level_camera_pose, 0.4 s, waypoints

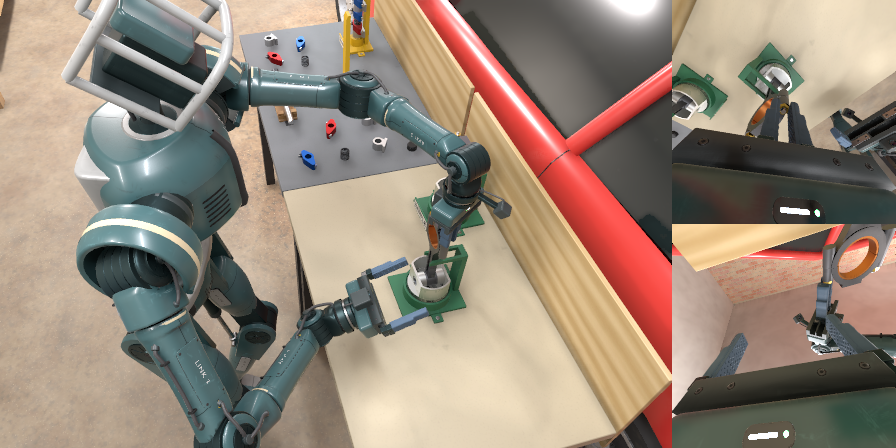R 151 934 634, 90 -37 22, -25 -2 97, 110. L 234 914 742, -2 100 -1, -68 -2 -73, 13. Base. Camera 1170, 0 76 65, 100 0 0
R538734409590463522475498597110 L559729436498600499432498427013 B500500500

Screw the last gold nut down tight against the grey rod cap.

L558729435499600498401499512008
